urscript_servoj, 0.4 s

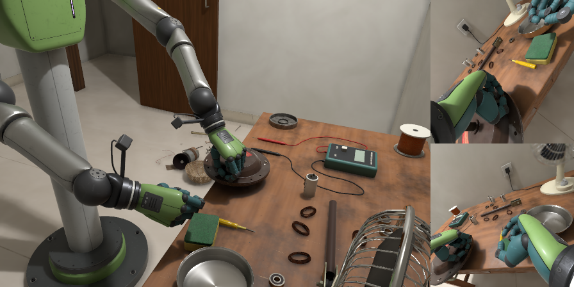R joints 45 17 -32 34 110 -40 -20, 731 -153 821, 8 86 -51, 100 -7 3, 5, tips 18 33 107, 18 61 108, 6 44 74, -10 40 66, -22 39 59. L joints 60 6 -84 42 39 -34 41, 720 15 765, 9 -2 -100, -96 28 -9, 0, tips 18 -34 106, 19 -56 108, 6 -43 72, -10 -41 63, -21 -39 57. Camera 1103 -648 1318, -47 73 -50, 84 54 1
servoj([0.7861, 0.3030, -0.5579, 0.5905, 1.9156, -0.6989, -0.3506]) # right
rq_move(243) # right
set_thumb([0.018, 0.033, 0.107]) # right
set_index([0.018, 0.061, 0.108]) # right
set_middle([0.006, 0.044, 0.074]) # right
set_ring([-0.010, 0.040, 0.066]) # right
set_little([-0.022, 0.039, 0.059]) # right
servoj([1.0513, 0.1032, -1.4626, 0.7388, 0.6817, -0.5886, 0.7178]) # left
rq_move(255) # left
set_thumb([0.018, -0.034, 0.106]) # left
set_index([0.019, -0.056, 0.108]) # left
set_middle([0.006, -0.043, 0.072]) # left
set_ring([-0.010, -0.041, 0.063]) # left
set_little([-0.021, -0.039, 0.057]) # left

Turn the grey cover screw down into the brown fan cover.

rq_move(242) # right
set_thumb([0.018, 0.032, 0.107]) # right
servoj([1.0262, -0.0571, -1.3933, 0.6181, 0.3175, -0.9441, 1.3528]) # left
rq_move(249) # left
set_thumb([0.018, -0.037, 0.107]) # left
set_index([0.018, -0.057, 0.108]) # left
set_middle([0.006, -0.043, 0.074]) # left
set_ring([-0.010, -0.041, 0.066]) # left
set_little([-0.021, -0.040, 0.060]) # left
